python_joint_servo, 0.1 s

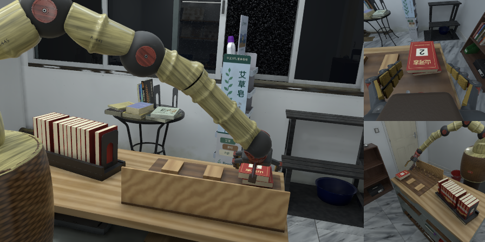R joints 65 57 44 30 79 46 -117, 567 -699 111, 81 -9 -57, -11 -99 0, 124. Torso joints 404. Base. Camera -595 -602 588, 95 15 -27, 17 -98 5
arm.servo_j([1.138, 1.003, 0.771, 0.524, 1.371, 0.795, -2.044])
arm.gripper.move(0.124)
torso.move(0.404)
base.move(0.000, 0.000, 0.000)

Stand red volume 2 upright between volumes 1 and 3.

arm.servo_j([1.139, 1.013, 0.783, 0.511, 1.393, 0.795, -2.070])
arm.gripper.move(0.128)
